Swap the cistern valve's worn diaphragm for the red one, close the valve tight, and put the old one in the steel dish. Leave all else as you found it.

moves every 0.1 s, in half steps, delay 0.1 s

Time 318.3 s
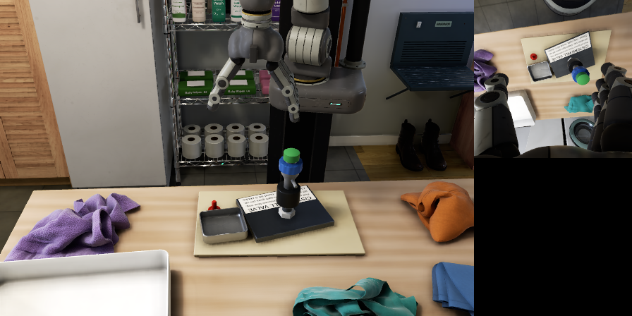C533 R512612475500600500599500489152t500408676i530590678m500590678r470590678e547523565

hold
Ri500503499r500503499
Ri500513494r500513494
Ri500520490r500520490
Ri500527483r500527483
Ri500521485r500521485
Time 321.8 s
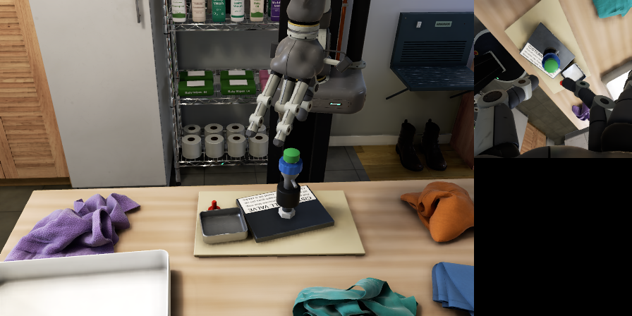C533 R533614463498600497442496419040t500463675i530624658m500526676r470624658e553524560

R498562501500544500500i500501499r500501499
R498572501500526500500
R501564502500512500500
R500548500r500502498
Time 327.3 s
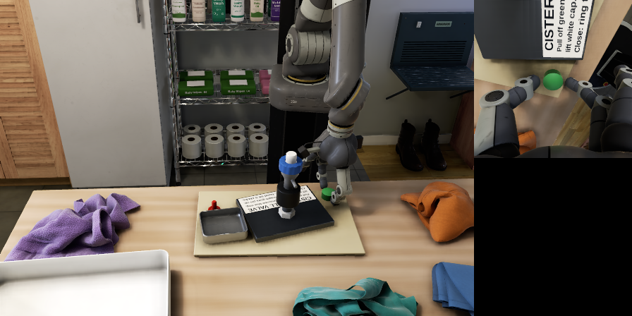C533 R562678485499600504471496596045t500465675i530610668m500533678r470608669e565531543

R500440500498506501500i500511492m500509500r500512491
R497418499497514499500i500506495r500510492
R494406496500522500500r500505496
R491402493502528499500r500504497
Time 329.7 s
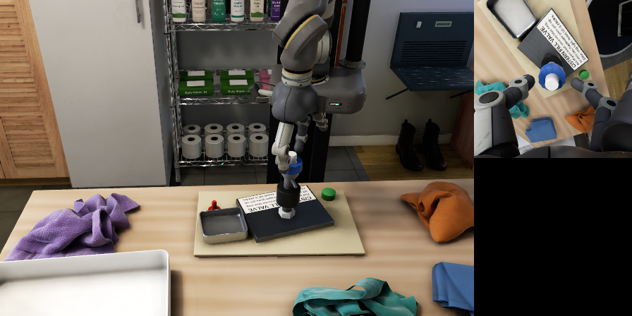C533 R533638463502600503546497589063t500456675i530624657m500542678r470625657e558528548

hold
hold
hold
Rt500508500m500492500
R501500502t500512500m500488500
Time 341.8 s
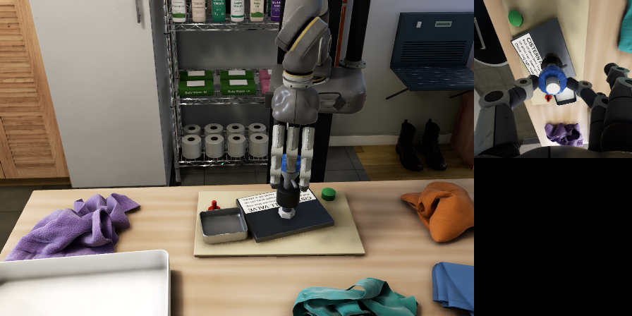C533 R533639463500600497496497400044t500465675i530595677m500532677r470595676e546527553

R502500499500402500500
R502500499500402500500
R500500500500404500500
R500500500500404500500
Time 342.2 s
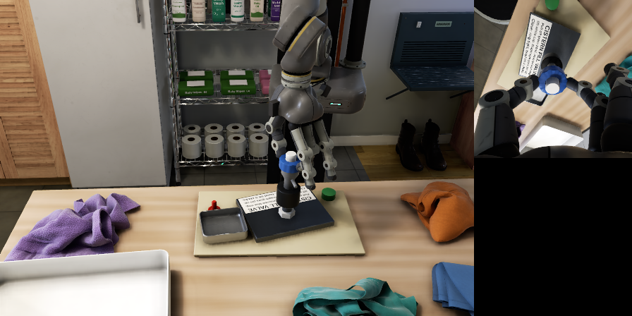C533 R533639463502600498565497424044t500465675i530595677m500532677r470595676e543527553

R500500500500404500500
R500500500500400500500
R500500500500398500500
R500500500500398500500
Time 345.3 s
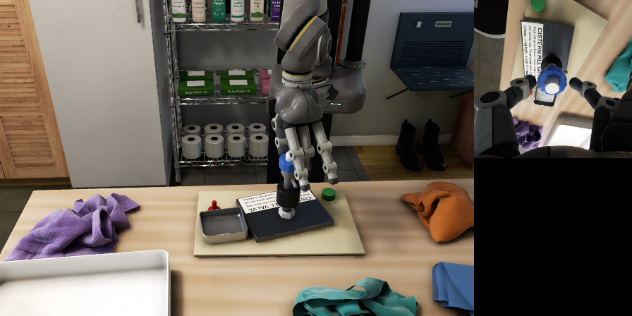C533 R533639463501600497536497407059t500458675i530625657m500540678r470619662e545527553

R498500501500596500500
R500498500500598500500r500506494
R500498500500596500500r500507494
R500500500500596500500
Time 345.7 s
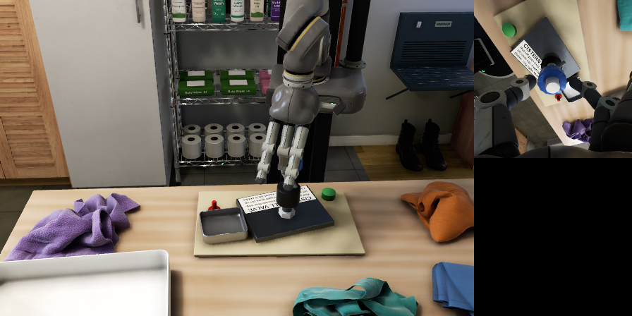C533 R533639463499600498455497411059t500458675i530625657m500540678r470618662e548527552

R500500500500596500500r500505496e503502497
R500500500500596500500r500502498
R498500501500598500500r500501499
R503500501500600500500
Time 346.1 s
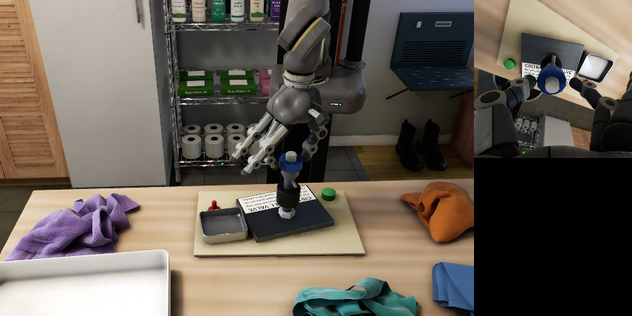C533 R532639463498600499406497465059t500458675i530625657m500540678r470624658e549527552

R503500501500602500500
R500500500500602500500
R500500500500600500500
R500500500500600500500
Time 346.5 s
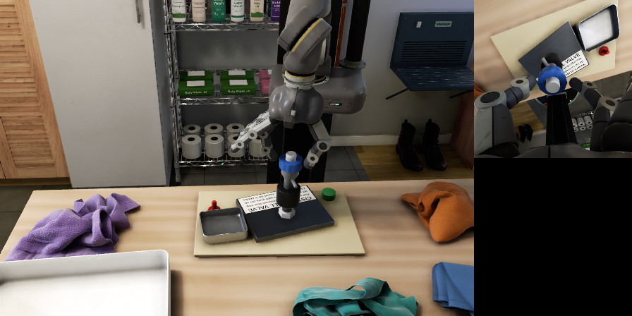C533 R533639463498600501409498541059t500458675i530625657m500540678r470625657e552527550

R500500500500602500500
R500500500500602500500
R500500500501602502500
R501500502501604502500
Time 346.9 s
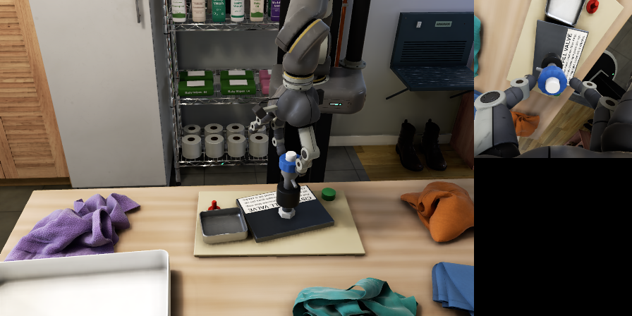C533 R533639463499600502464498593059t500458675i530625657m500540678r470625657e554528549

R501500502500606500500
R500500500500606500500
R500500500500574500500
R502500499500530500500
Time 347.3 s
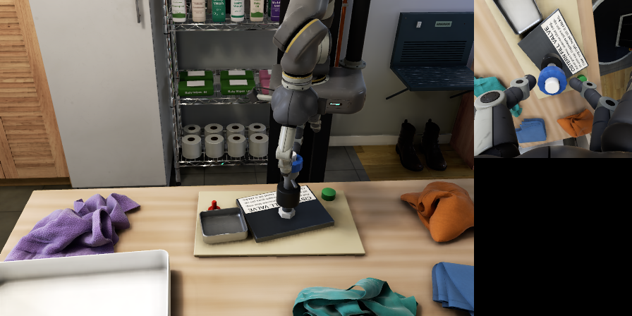C533 R533639463501600503540497591059t500458675i530625657m500540678r470625657e557528548

hold
hold
Rt500501500m500499500
Rt500509500m500490500
Rt500504500i500499501m500494499r500499501
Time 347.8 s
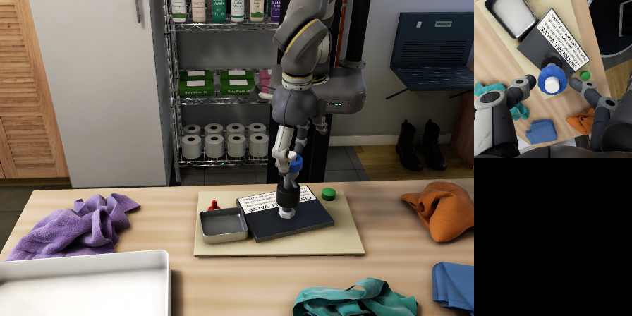C533 R533639463501600502546497589058t500458675i530625657m500539678r470625657e558528548

Rt500500501i500500501m500500501r500500499
Rt500503500m500495500r500499500
Rt500515497i500495504m500477494r500496503
Rt500527492i500493506m500461485r500494505
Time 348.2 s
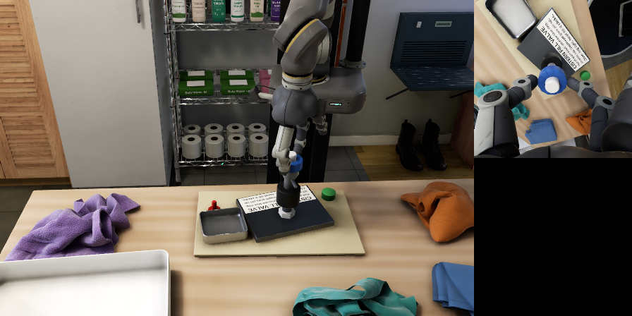C533 R533639463501600502546497589048t500462676i530624657m500534678r470623658e558528548

Rt500531489i500492507m500456480r500493506
R500500500500498500500i500494505r500492506
R500500500500468500500t500531489i500494504m500455480r500492506
R500500500500424500500i500495504r500492505
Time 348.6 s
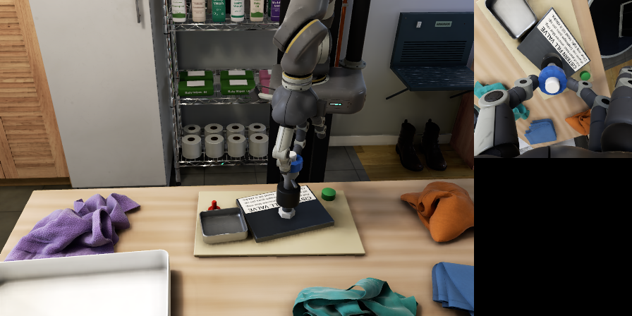C533 R533639463501600502543497590044t500464675i530613667m500532677r470615665e558528548

R498500501500398500500i500497502r500492505
R498500501500394500500r500492505
R498500501500396500500r500492505
R498500501500398500500i500499501r500492505
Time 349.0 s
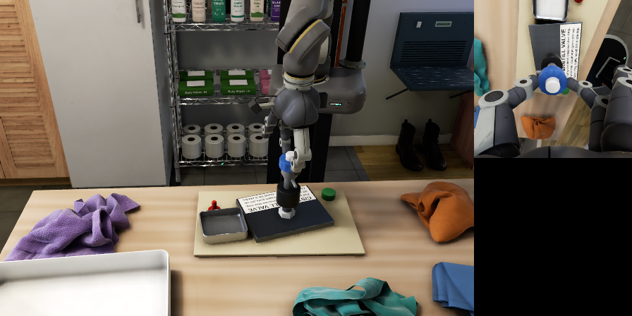C533 R533639463499600503469497595044t500465675i530608670m500532678r470605671e556528548

R498500501500398500500i500498501r500491504
R498500501500398500500i500499500r500493503
R498498501500398500500
R498498501500398500500
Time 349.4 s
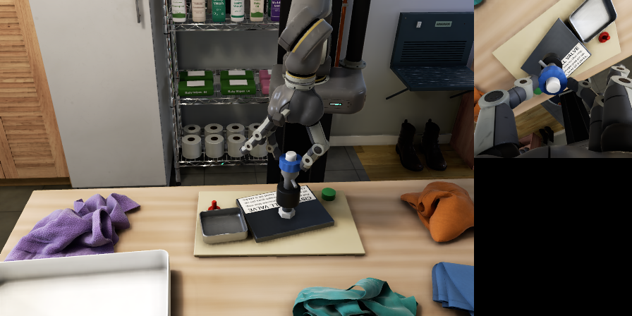C533 R533639463497600501411497546044t500464675i530603673m500532678r470596676e553528550

R497498499500400500500
R497498499500400500500
R499498498500400500500
R499498498499400498500
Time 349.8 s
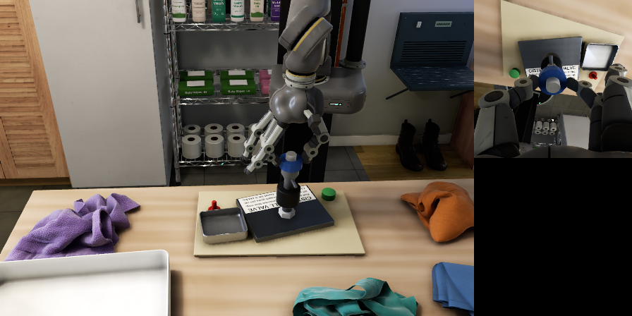C533 R533638463497600499405497470044t500464675i530601674m500532678r470595676e551527551

R499498498499402498500
R499498498500404500500
R499498498500404500500e481500506
R499498498500404500500
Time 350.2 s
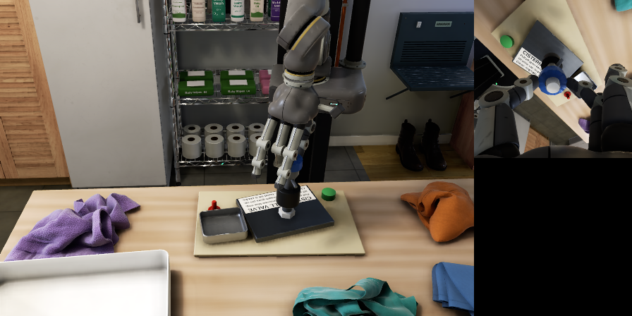C533 R533638463499600498450497413044t500464675i530601674m500532678r470595676e548527552

R499498498500404500500
R499498498500404500500
R500496500500402500500
R500496500500402500500
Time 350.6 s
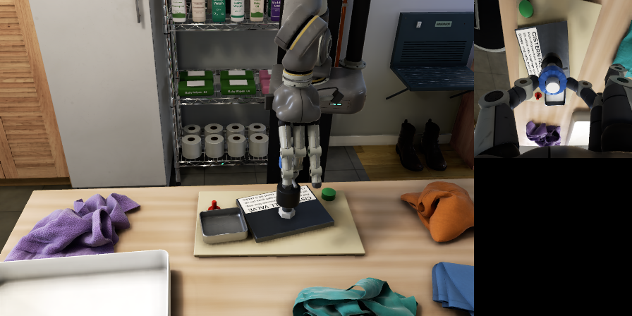C533 R533638463500600497522497403044t500464675i530601674m500532678r470595676e545527553

R500498500500404500500
R500496500500404500500
R500496500500404500500
R500496500500404500500
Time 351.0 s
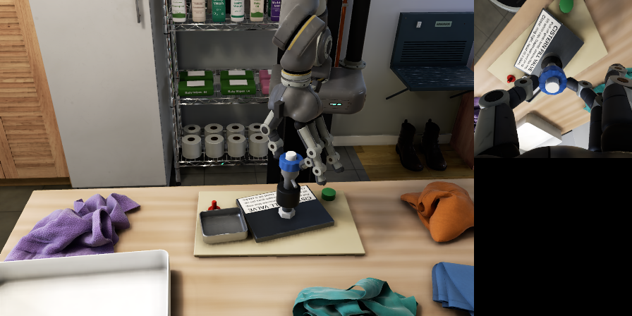C533 R533638463502600498582497443044t500465675i530601674m500532678r470595676e542527553

R500500500500402500500
R500500500500402500500
R500498500500402500500
R501498502500404500500
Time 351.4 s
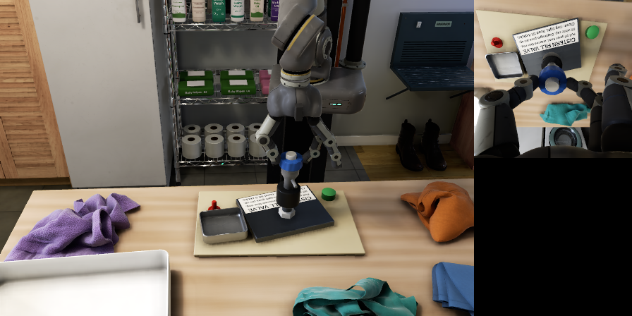C533 R533638463503600500599497514044t500465675i530601674m500532678r470595676e539528553

R501500502500434500500
R500502500500474500500
hold
hold
